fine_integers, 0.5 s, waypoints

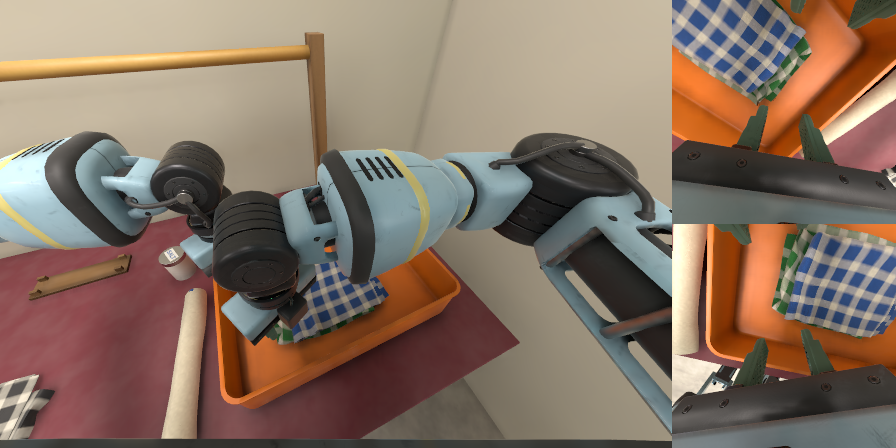R 345 85 951, 7 5 -100, 78 -62 3, 44. L 429 166 952, -1 -6 -100, -77 63 -3, 41. Base. Head 0 45. Camera 195 0 1314, 71 0 -70, 0 -100 0
34519,8467,95059,-28127,-13608,-1377,4379,42921,16600,95181,13300,-28031,714,4120,0,0,0,14,7816

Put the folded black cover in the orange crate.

34055,8670,95313,-25862,-17613,-1628,4880,39251,18786,95406,17529,-25936,1227,4619,-1,3,0,14,7819
